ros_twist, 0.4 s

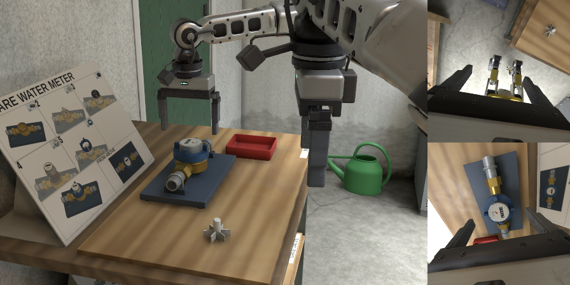R 542 -308 148, 0 0 -100, 98 -18 -1, 110. L 313 136 272, 0 0 -100, 0 -100 0, 110. Base. Camera 377 730 526, 10 -92 -37, -99 -10 -1

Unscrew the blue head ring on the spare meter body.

right_twist: {linear: {x: 0.004, y: -0.003, z: -0.038}, angular: {x: 0.00, y: 0.00, z: -0.99}}
right_gripper: {position: 0.110}
left_twist: {linear: {x: 0.000, y: 0.000, z: 0.000}, angular: {x: 0.00, y: 0.00, z: 0.00}}
left_gripper: {position: 0.110}
cmd_vel: {linear: {x: 0.000, y: 0.000}, angular: {z: 0.000}}
